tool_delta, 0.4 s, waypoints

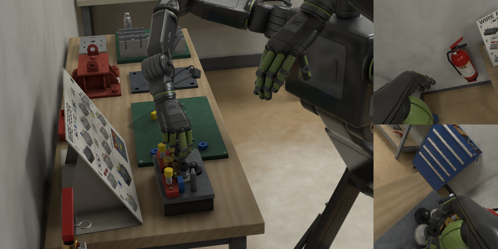R -49 797 1343, -2 100 -1, 41 0 -91, 20, tips 16 29 125, 24 63 126, 6 65 126, -10 42 58, -22 41 52. L 169 487 1067, 0 100 0, 85 0 53, 96, tips 15 12 123, 21 -106 124, 4 -106 125, -13 -107 122, -28 -104 102. Base. Camera 1766, -2 47 88, 100 4 0

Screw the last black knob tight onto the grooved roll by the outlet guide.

R497498501499500408512t500495500i500507500m500504500r500499504l501499505 L500499500 B500500500
